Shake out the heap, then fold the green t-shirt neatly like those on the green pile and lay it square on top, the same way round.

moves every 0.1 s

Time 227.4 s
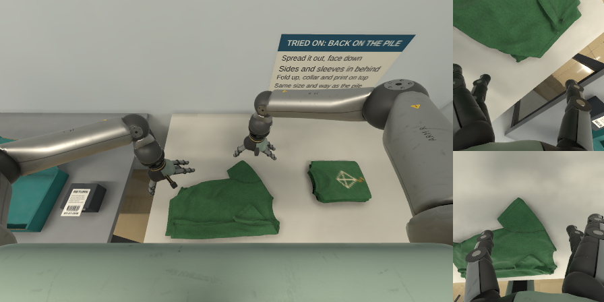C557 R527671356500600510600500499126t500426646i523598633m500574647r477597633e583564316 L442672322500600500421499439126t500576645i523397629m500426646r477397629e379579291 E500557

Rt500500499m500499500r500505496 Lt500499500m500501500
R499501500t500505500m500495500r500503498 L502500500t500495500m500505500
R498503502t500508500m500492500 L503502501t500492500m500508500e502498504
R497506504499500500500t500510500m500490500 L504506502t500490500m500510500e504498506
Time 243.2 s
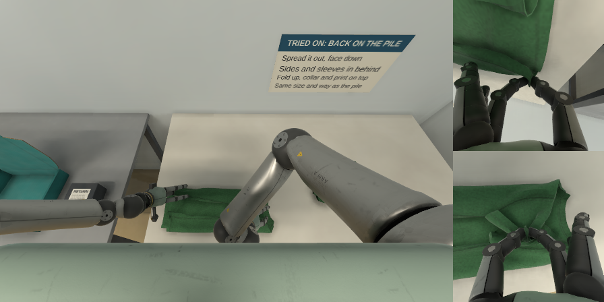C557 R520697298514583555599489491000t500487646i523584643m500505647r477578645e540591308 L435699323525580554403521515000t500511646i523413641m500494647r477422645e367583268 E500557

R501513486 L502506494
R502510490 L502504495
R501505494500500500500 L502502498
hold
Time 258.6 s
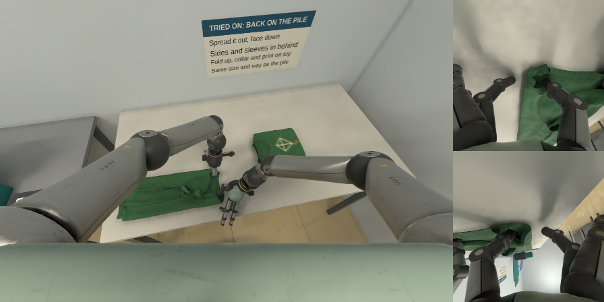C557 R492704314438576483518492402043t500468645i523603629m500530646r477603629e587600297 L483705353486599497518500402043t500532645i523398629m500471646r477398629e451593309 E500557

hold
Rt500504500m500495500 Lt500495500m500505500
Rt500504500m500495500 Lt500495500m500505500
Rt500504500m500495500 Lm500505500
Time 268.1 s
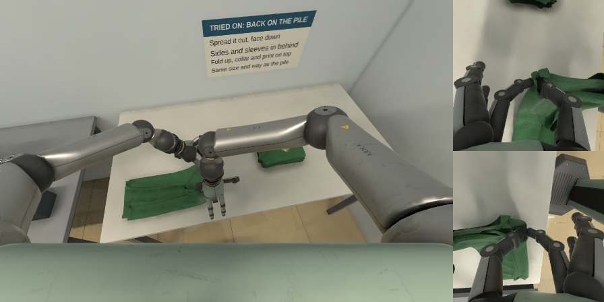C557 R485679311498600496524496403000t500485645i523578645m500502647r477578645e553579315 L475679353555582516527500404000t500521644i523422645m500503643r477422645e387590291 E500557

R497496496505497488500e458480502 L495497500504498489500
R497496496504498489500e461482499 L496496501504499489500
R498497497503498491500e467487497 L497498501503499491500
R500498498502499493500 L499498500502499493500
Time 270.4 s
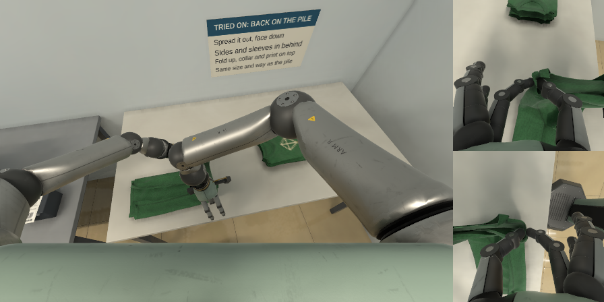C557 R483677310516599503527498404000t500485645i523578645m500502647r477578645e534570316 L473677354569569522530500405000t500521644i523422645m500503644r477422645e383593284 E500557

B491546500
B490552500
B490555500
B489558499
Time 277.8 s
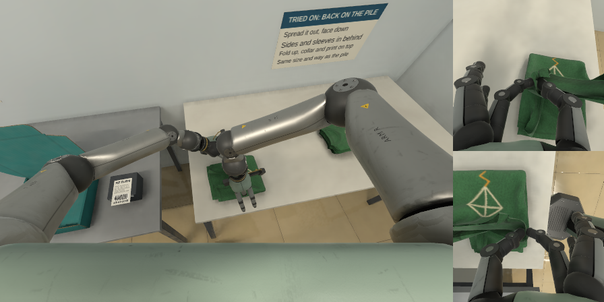C557 R514677318517599503527498404000t500485645i523578645m500502647r477578645e562565319 L504678362569569522530500404000t500521644i523422645m500503644r477422645e404599296 E500557

R513499502 L512499502 B497512500
R512500501 L512499502 B497512500
R511500501 L511499502 B497511500
R509499501 L509499502 B498509500
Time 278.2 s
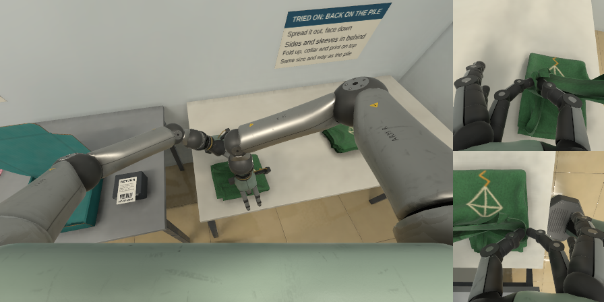C557 R519677319517599503527498404000t500485645i523578645m500502647r477578645e567565319 L509678363569569522530500404000t500521644i523422645m500503644r477422645e407600298 E500557

R508499501 L508498501 B498508500
R508500501 L507499501 B498507500
R507500500 L506499500 B499505500
R505499499 L505499499 B499504500
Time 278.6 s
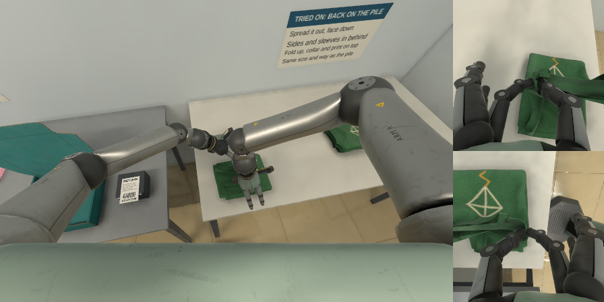C557 R522677320517599503527498404000t500485645i523578645m500502647r477578645e570564319 L512677364569569522530500404000t500521644i523422645m500503644r477422645e410600299 E500557

L503499500
R502499499 B500502500
hold
hold
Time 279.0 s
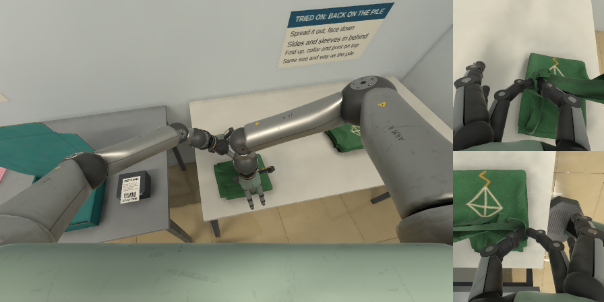C557 R523677320517599503527498404000t500485645i523578645m500502647r477578645e570564319 L513677364569569522530500405000t500521644i523422645m500503644r477422645e411600299 E500557

hold
L501499499
hold
hold
hold
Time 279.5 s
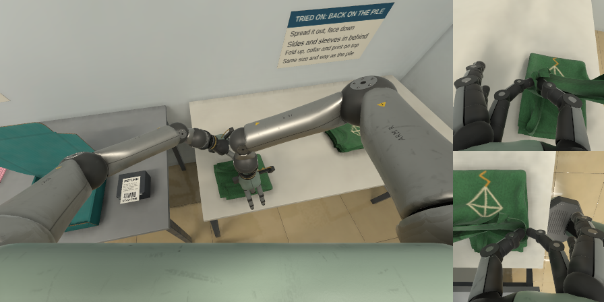C557 R523677320517599503527498404000t500485645i523578645m500502647r477578645e570564319 L513677364569569522530500405000t500521644i523422645m500503644r477422645e411600299 E500557

R498501499501499498500 L498500499501500498500
R495502498502498497500 L495502498502499496500
R492504497502497495500 L491505497502499493500
R489506497503497493500 L489506497503499491500
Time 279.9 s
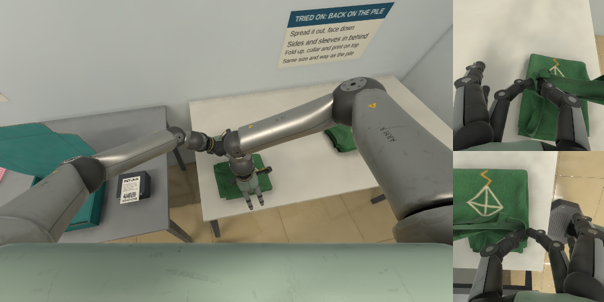C557 R521679320521598505530499405000t500485645i523578645m500502647r477578645e564565319 L511679363573564524531500405000t500521644i523422645m500503644r477422645e408602296 E500557

R489508497503496492500 L488508497504499491500
R488508497504496492500 L488510497504498491500
R489508496504496492500e461505496 L490510497503498490500
R490509497503496493500e458501495 L490509497503499490500
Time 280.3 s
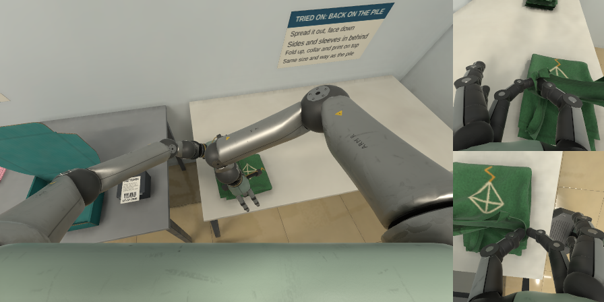C557 R516682319532594511535499406000t500485645i523578645m500502647r477578645e549569318 L506683363581552528533500406000t500521644i523422645m500503644r477422645e406607290 E500557

R490510498503496493500 L489510497503499491500
R489510498504497493500 L489512497503499492500
R489511497504497493500 L490511498503499493500
R490512497503497494500 L490512498503499494500
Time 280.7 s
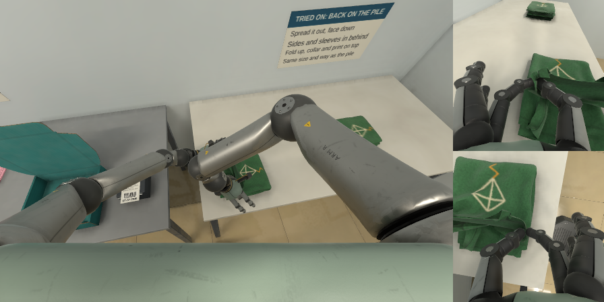C557 R511687319541589518540500408000t500485645i523578645m500502647r477578645e533573314 L502687362586541531534500406000t500521644i523422645m500503644r477422645e407611286 E500557

R489513497503498494500 L490513497503499494500
R490513498503498494500e475521482 L491513497503499494500
R492511498503498495500 L493511498502499495500
R495508498502499497500 L495508498501499497500
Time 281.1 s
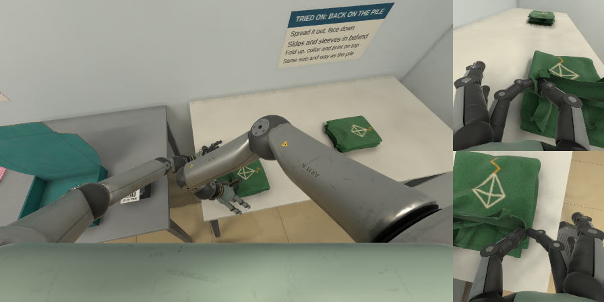C557 R507692318548585522542500409000t500485645i523578645m500502647r477578645e523580308 L498693362589532533535500406000t500521644i523422645m500503644r477422645e411614284 E500557

R497504499501499498500 L498504499
hold
L501499499500500500500
hold
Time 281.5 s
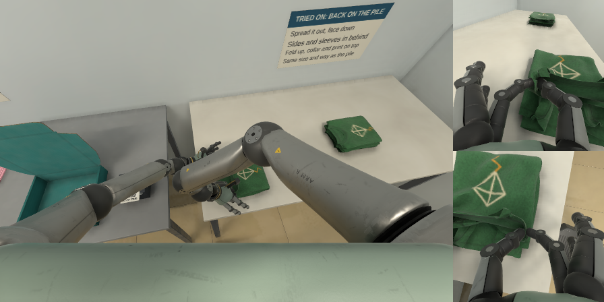C557 R506694318550584523543499410000t500485645i523578645m500502647r477578645e520582306 L497694362589531534536500407000t500521644i523422645m500503644r477422645e412615284 E500557

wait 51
Rt500529484 Lm500532474
Rt500524488i500504498m500468476r500503499 Lt500478490i500496498m500524481r500497499
Rt500507496i500514492m500493492r500512494 Lt500492497i500487493m500500496r500486493
Rt500490499i500516491m500519499r500519489 Lt500505501i500478486m500475503r500482490
Rt500485500i500519488m500525500r500517489 Lt500509501i500481487m500469503r500480486
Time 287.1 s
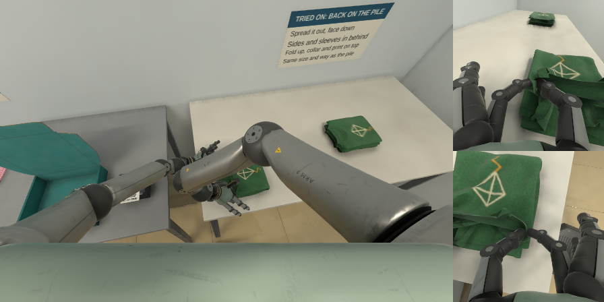C557 R506694318550584523543499410000t500486644i523584641m500504646r477584642e520582306 L497694362589531534536500407001t500520643i523415642m500501643r477415642e412615284 E500557

Rt500481501i500515490m500528501r500513491 Lt500513502m500467503r500486489
Rt500488501i500509493m500516501r500509493 Lt500508501i500493494m500483501
Rt500495500i500504496m500506500 Lm500494501r500497498
Rt500499500i500501499m500499500 Lm500501500r500496496
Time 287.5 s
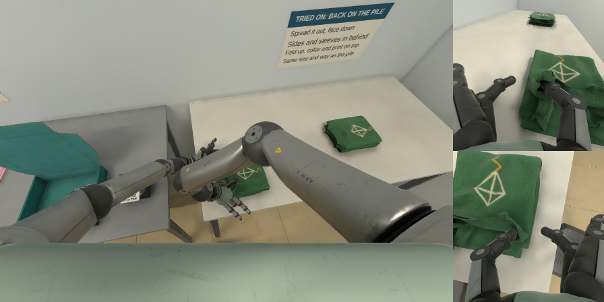C557 R506694318550584523543499410042t500470645i523600632m500529646r477602630e520582306 L497694362589531534536500407042t500530645i523399630m500470646r477400631e412615284 E500557

Ri500504496 Lr500497498
Ri500504496
Lm500501500
Ri500504496
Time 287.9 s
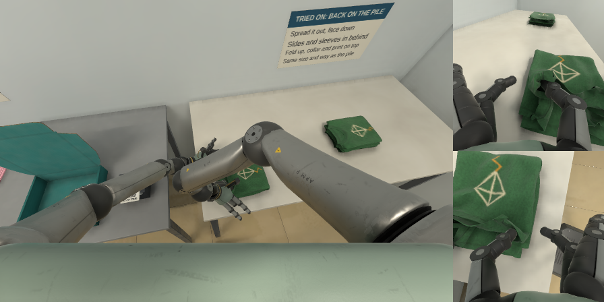C557 R506694318550584523543499410040t500470645i523599632m500528646r477602629e520582306 L497694362589531534536500407040t500530645i523398629m500472646r477398630e412615284 E500557

Ri500504496
Ri500504496
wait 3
R497498498499501503500 L495498498
R492496496498502506500 L490498497500500501500
R487493495497503509500 L484497497499500502500
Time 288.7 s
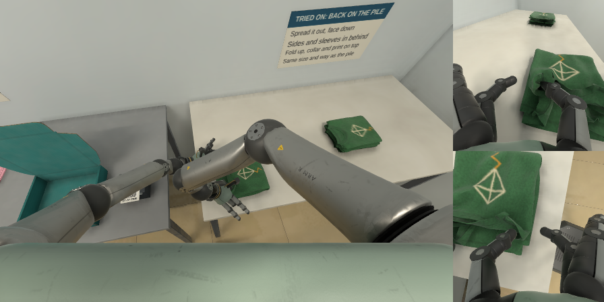C557 R504693318546586521542500409040t500470645i523599632m500528646r477602629e522581307 L494694362589531534536500407040t500530645i523398629m500472646r477398630e410614284 E500557

R484492494495504512500 L480496496499501503500
R486491495494504513500 L481496497499501503500
R491491496495504512500 L486495498499501504500
R496491498496504511500 L492494498498501506500
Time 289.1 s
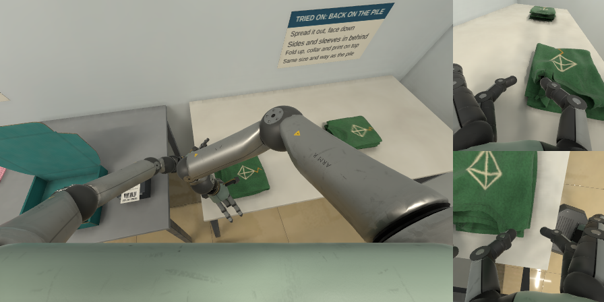C557 R498690316533593514537500407040t500470645i523599632m500528646r477602629e531576313 L487693361588535533535500406040t500530645i523398629m500472646r477398630e403612283 E500557

R499492498497504509500 L497493499497501509500
R501492498498504508500 L500492499496501512500e488484509
R502492498498504507500 L500491499495501513500e489482512
R501491499498504506500 L500490499495502514500
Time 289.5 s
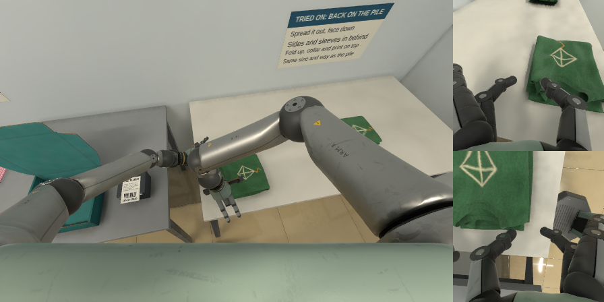C557 R497687315521597508531501405040t500470645i523599632m500528646r477602629e541573316 L485691361582549529533501406040t500530645i523398629m500472646r477398630e397606285 E500557

R502492499498503506500 L501490498495502514500
R502491499498503506500 L501488499495502514500
R502491498498504506500 L501488499495502513500
R502492498498504506500 L502487500496502513500
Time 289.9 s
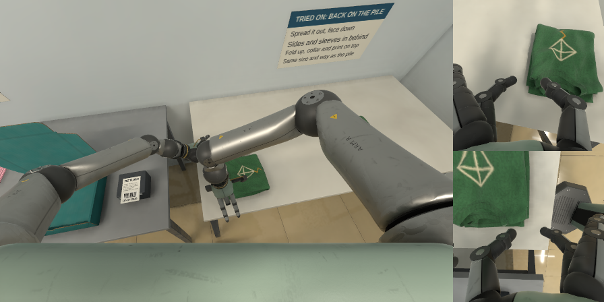C557 R497683315512599504525501403040t500470645i523599632m500528646r477602629e549571318 L485686360569569522530500405040t500530645i523398629m500472646r477398630e395599290 E500557

R502492499498504506500 L502486499496502514500
R502492499498503506500 L502485499495502514500
R501492499498503506500 L502485500495501513500
R501493499499503505500 L502487500496501511500
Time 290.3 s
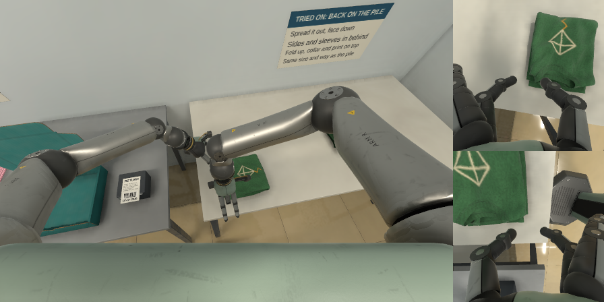C557 R497680315503600501520500402040t500470645i523599632m500528646r477602629e558570319 L484681361554582516528500404040t500530645i523398629m500472646r477398630e397593297 E500557

R501495499499502504500 L502491499497501508500
R501497499 L501495498
hold
L500499499
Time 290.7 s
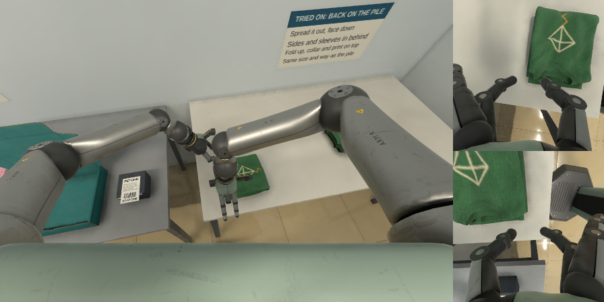C557 R497679315500600500518500402040t500470645i523599632m500528646r477602629e561569319 L484679360548586514527500404040t500530645i523398629m500472646r477398630e399590300 E500557

hold
hold
hold
R503500500t500503500i500504497m500498500 L506500499499501503500t500497500m500502500
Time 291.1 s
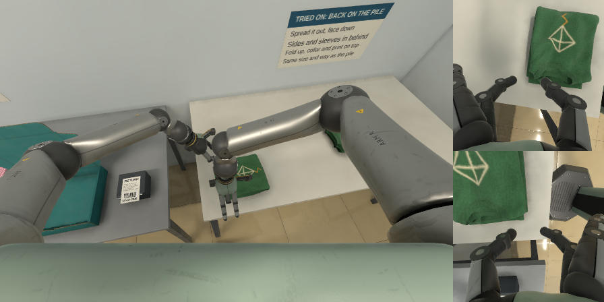C557 R497679315500600500518500402040t500470645i523599632m500528646r477602629e561569319 L484679360549586514527500404040t500530645i523398629m500472646r477398630e399590300 E500557

R506502502t500505499i500503497m500493499 L510501499499502506500t500495499i500501501m500507498r500500499
R509505504t500501500i500503497m500499500 L515504499498502510500t500499500i500499500m500501500r500499499
R510509505t500502500m500497500 L517508500497502512500t500497499i500500501m500504499r500499499
R509513504500501500500t500500501m500501501 L518511500497503513500t500500501i500500499m500498501e543493522
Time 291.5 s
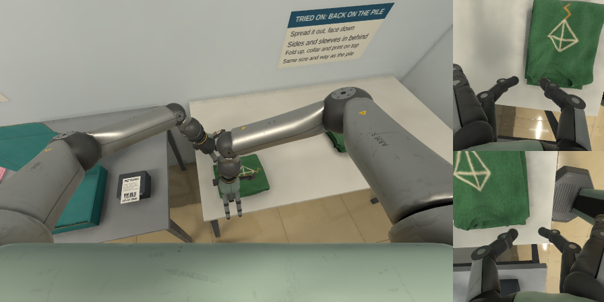C557 R501682317500600500518500402034t500473644i523602629m500524646r477602629e563570318 L490682361535593509524500403033t500527644i523398629m500476646r477400631e410589306 E500557

R509515503 L514514499497503513500i500501500m500499501r500497497
R507517503 L512516500497503513500i500499499r500497497
R505519502m500501500 L510518500497503513500
R504522500 L508521500498502510500r500496497
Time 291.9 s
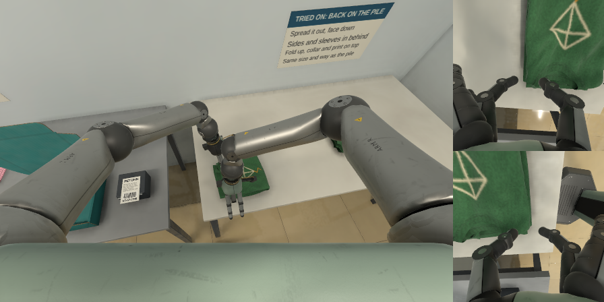C557 R503690319500600500518500402035t500473645i523602629m500525647r477602629e564574317 L495690361518598503519500402035t500527645i523397629m500474647r477400631e429588312 E500557

R503524500 L505524499499501507500
R502522499 L502522499r500497497
R501517499 L501517499r500499499
R500510499 L500509499
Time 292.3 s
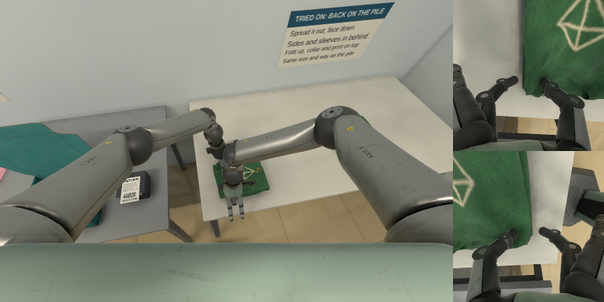C557 R504699319500600500518500402035t500473645i523602629m500526647r477602629e562580315 L496699361513599502518500402035t500527645i523397629m500474647r477397629e441591311 E500557

hold
hold
hold
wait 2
R499499499 L499499497
